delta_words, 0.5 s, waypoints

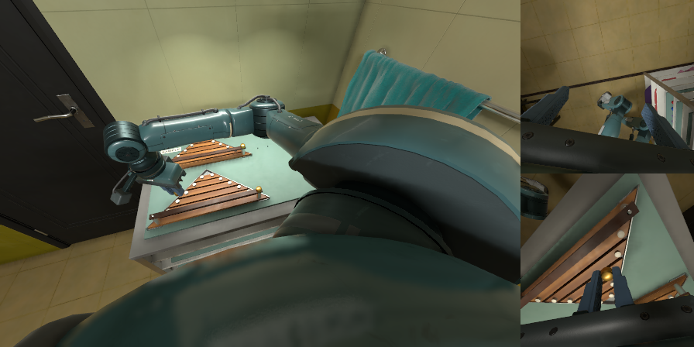R -245 409 297, 4 98 17, -98 1 18, 17. L -486 266 -246, -1 100 0, 13 0 99, 110. Base. Head -51 48. Camera 504, 0 75 67, 100 0 0

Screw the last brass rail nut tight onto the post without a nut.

R left 58 near 58 tipleft 1 close 17 L right 0 B500500500
